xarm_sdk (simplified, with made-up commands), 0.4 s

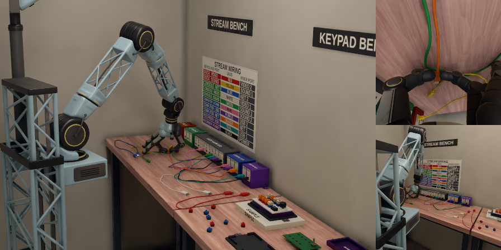R 700 226 12, 8 27 -96, -86 51 7, 8, tips 0 -18 158, 30 121 160, 0 13 160, -30 121 160. Base. Camera -899 -2158 818, 57 79 -23, 81 -58 1
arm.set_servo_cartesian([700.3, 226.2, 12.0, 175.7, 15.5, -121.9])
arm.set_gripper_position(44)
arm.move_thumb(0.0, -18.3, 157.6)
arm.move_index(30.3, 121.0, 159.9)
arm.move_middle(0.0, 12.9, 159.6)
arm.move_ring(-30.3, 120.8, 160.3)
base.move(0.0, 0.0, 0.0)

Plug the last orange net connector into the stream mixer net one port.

arm.set_servo_cartesian([700.1, 225.4, 50.3, 175.7, 15.5, -121.9])
arm.set_gripper_position(0)
arm.move_thumb(0.0, -13.0, 155.6)
arm.move_index(30.3, 119.0, 162.2)
arm.move_middle(0.0, 5.6, 156.9)
arm.move_ring(-30.3, 115.2, 164.9)
